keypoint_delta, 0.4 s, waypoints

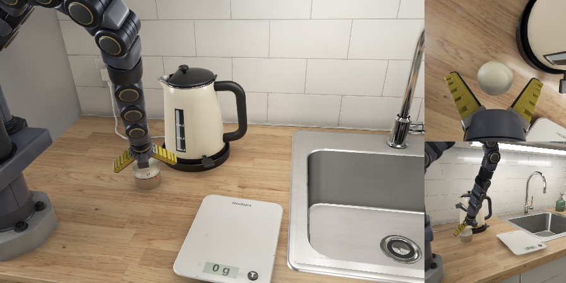R -180 486 724, -9 89 45, 98 1 17, 88. Camera 537, -3 51 86, 100 5 0

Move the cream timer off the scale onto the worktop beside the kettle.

R502454487497501499506500500
